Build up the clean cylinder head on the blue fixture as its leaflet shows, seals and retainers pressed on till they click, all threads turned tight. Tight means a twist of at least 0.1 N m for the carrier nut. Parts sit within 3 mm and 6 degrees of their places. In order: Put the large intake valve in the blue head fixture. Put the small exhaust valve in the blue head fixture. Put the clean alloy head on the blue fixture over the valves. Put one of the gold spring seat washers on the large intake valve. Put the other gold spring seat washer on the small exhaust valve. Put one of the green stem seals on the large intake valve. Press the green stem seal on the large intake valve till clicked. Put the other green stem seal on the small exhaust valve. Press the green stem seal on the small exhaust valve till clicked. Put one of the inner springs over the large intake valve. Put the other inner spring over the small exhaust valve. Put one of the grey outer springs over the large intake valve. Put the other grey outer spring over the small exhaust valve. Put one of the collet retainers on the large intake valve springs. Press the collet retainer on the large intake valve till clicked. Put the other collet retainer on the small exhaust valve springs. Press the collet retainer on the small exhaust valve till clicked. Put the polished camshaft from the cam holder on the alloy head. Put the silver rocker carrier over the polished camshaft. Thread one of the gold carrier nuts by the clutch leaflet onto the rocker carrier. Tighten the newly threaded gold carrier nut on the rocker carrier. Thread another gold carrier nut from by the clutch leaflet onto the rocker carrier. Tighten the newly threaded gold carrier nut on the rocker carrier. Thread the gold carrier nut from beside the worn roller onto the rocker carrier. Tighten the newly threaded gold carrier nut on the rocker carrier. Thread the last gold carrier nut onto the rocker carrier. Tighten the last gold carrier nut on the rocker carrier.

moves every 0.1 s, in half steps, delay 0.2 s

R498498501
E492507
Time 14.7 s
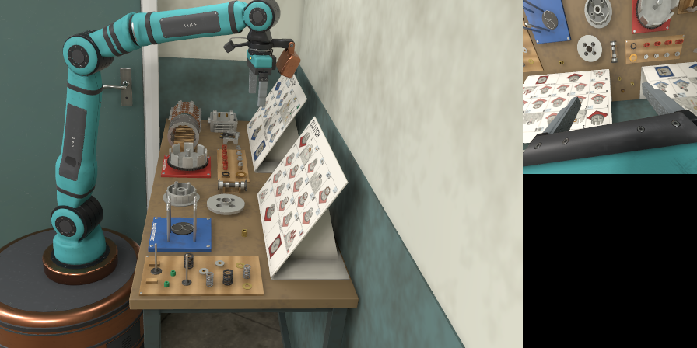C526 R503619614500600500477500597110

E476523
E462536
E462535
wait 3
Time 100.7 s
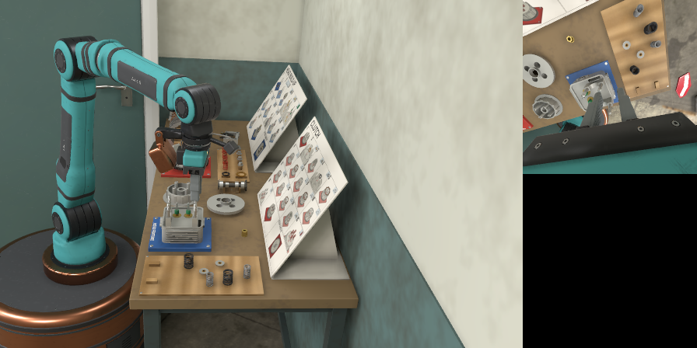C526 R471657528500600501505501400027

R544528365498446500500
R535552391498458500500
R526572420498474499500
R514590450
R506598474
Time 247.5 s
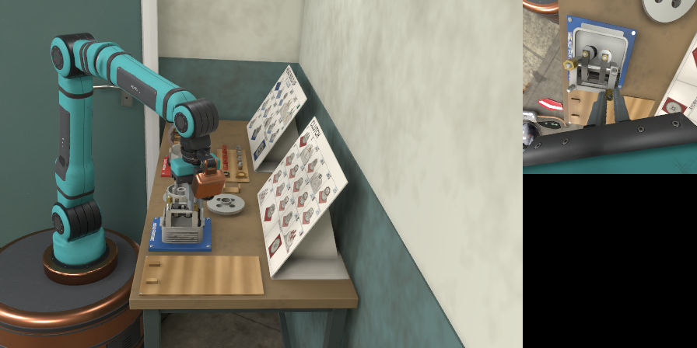C526 R468668540500600499596500529013

R495496506502644500500
R497496506502644500500
R495496506502644499500
R497496506502644499500
R497496505502644499500
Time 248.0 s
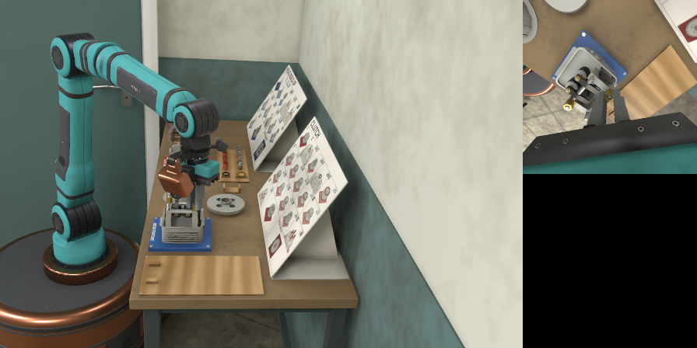C526 R468668540500600499576500435013

R498496506501644498500
R497496505501644498500
R499496504501644498500
R498496504502634498500
R499496504502596498500
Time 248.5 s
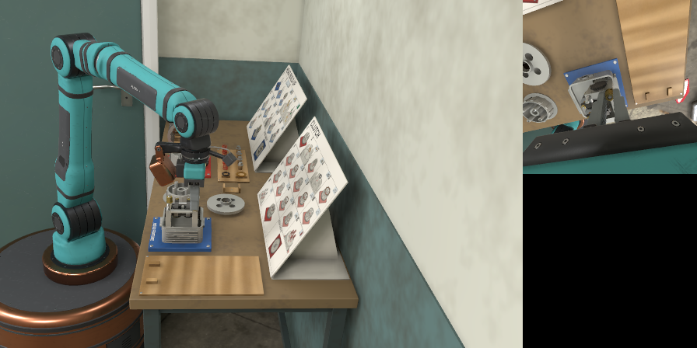C526 R468668541500600499485499401013

hold
hold
hold
hold
R498498501500500500500
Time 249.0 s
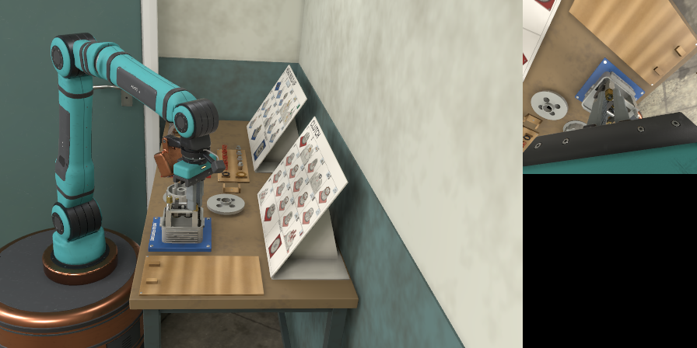C526 R468668541500600500447500415013

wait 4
R498498501500500500510
R498498501500500500509
hold
R497496502
R497496502500480500500
R497496502502436499500
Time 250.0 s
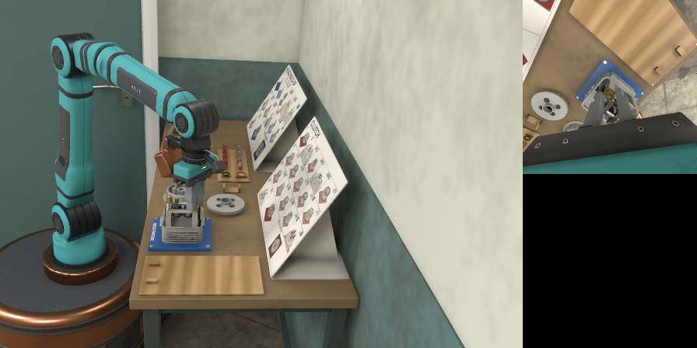C526 R468668541500600500447500415022

R498496504502394499500
R499496503500366500500
R499496502499356498500
R498496502498352500500
R498498502498352500500
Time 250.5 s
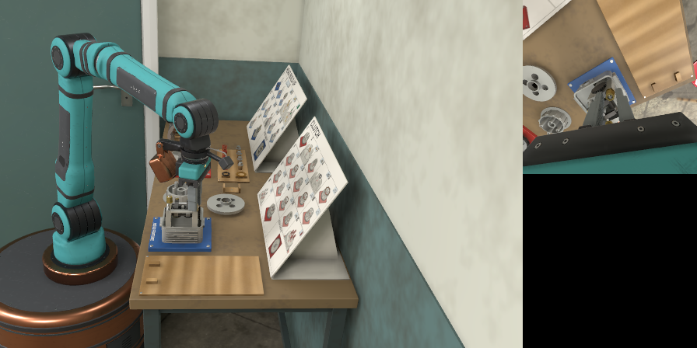C526 R468668541500600500500500400022

R497498501498352499500
R497498501500354500500
R497496500500354500500
R498496501500354500500
R496496502499352498500
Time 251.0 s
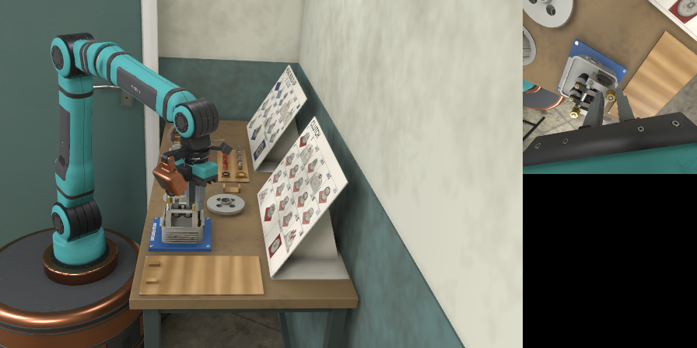C526 R468668541500600500586500450022

R497498503500352498500
R496498502500352498500
R498498502498352500500
R497496501498352499500
R499496502498352499500
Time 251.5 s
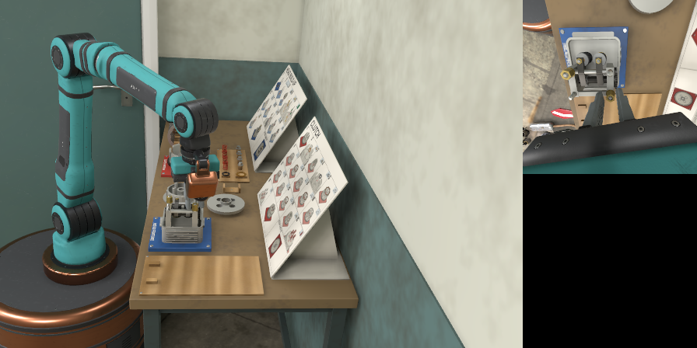C526 R468668541500600500587500549022

R499496501500354500500
R498498501500354500500
R498498501500354500500
R498498500500352500500
R498496502500352500500
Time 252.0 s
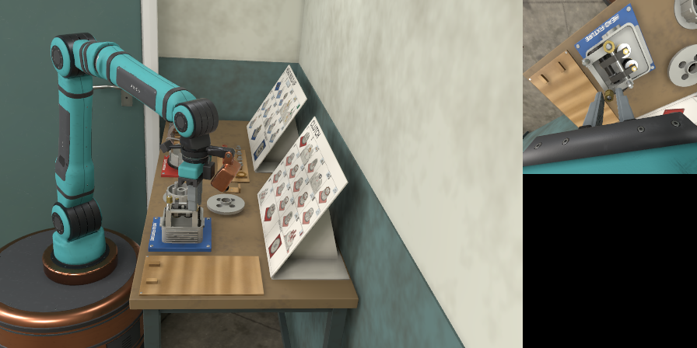C526 R468668541500600500502500600022

R498496501500352500500
R497496501500354500500
R497496500500354500500
R498498501500366500500
R499498503500408500500
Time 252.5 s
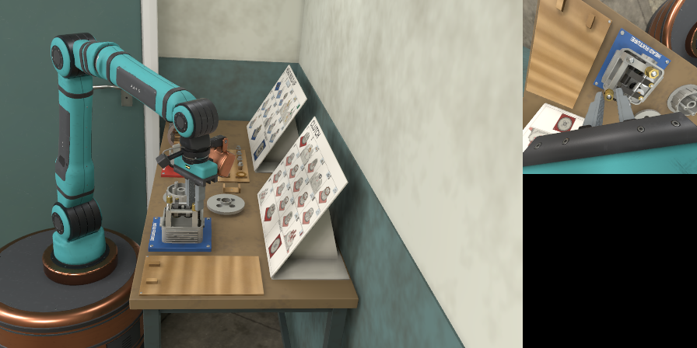C526 R468668541501600500415501553022

R499498502500452500500
hold
hold
hold
R496496502500500500478
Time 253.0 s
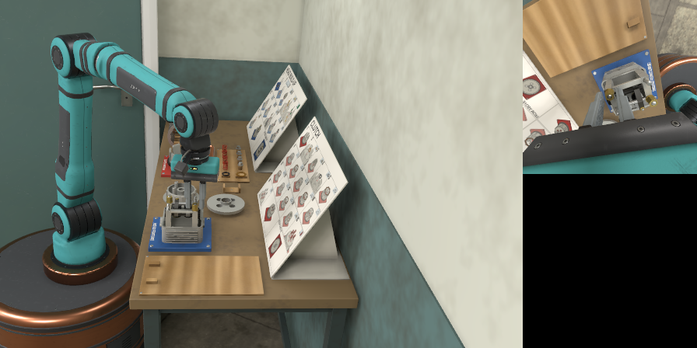C526 R468668541501600500400501504022

hold
hold
hold
R496496502500502500500
R496496502500532500500
R496496502500576500500
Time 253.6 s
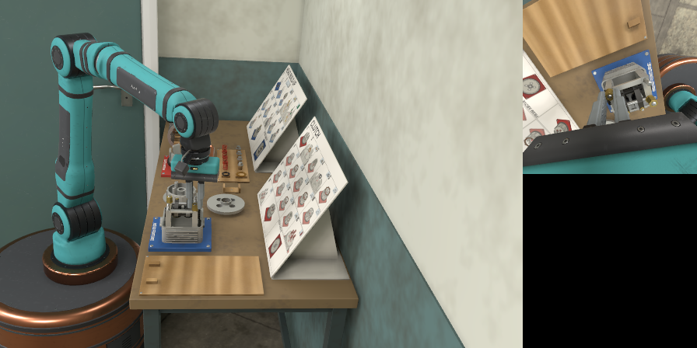C526 R468668541500600500400500504013

R496496502500616500500
R496498501500636500500
R496496501500642500500
R497496502500644500500
R494496503500644500500
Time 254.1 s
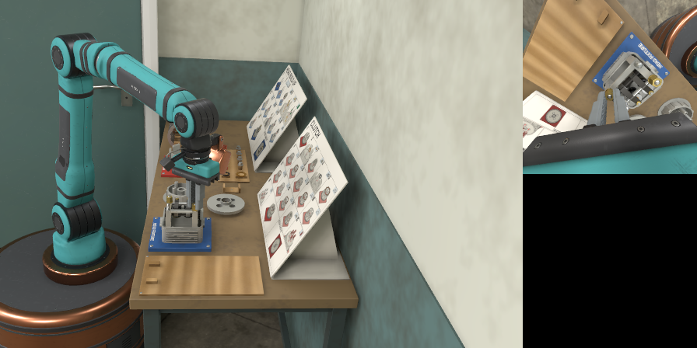C526 R468668541500600500427500568013

R495496504500644500500
R495496502500644500500
R493496503500644500500
R494496504500644500500
R494498503500644500500
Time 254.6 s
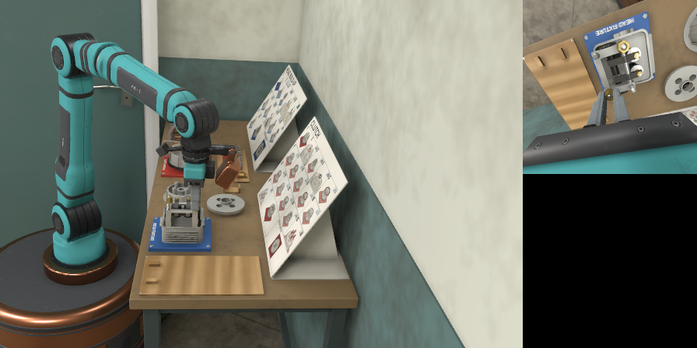C526 R468668541500600500518500598013

R493498505500644500500
R493498504502644499500
R494498506501644499500
R494496506502644501500
R495496507502644501500
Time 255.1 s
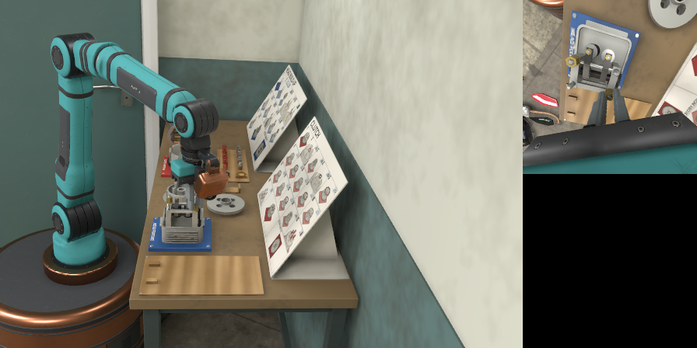C526 R468668540501600499593499537013

R495496505502644500500
R496496506502646500500
R497496505502646500500
R496496506502644499500
R496496505503644498500
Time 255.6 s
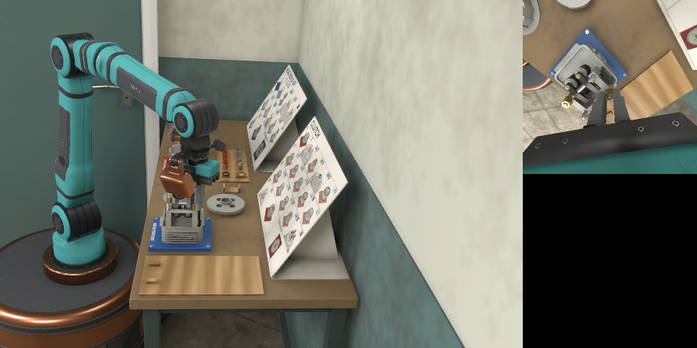C526 R468668540500600499581499441013

R497496506503644497500
R497496505503644499500
R499496504503644499500
R497496504502642498500
R498496504502612498500
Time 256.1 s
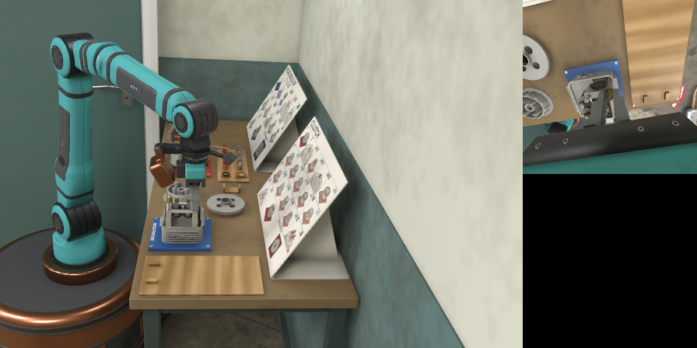C526 R468668541500600499494499400013

R499496504502568499500
R499496503502530499500
hold
hold
hold
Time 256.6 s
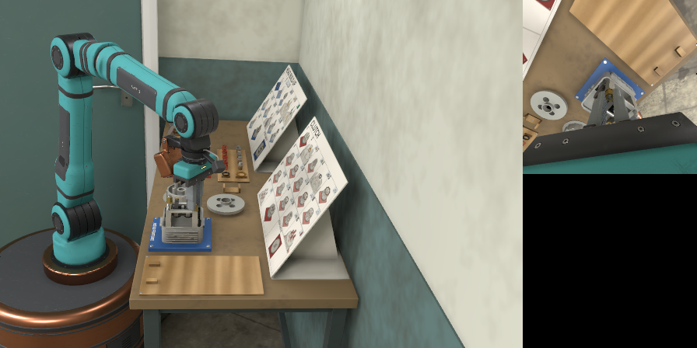C526 R468668541500600500447500415013

R498496504502500499510
R498496504502500499509
hold
R498498501
R498498501500486500500
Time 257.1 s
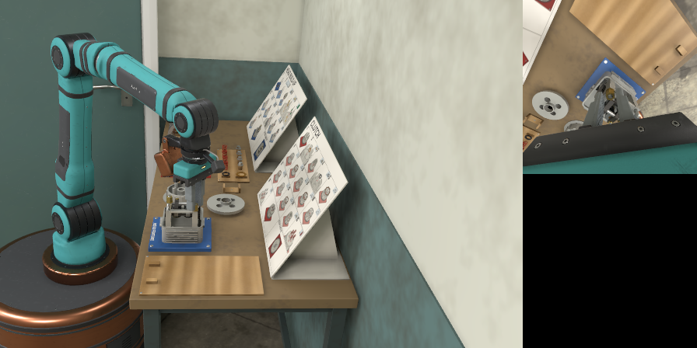C526 R468668541500600500446500416022

R498498501500444500500
R498498501500400500500
R496496502499368498500
R496496501497356499500
R496496501498352500500
R498498502498352500500
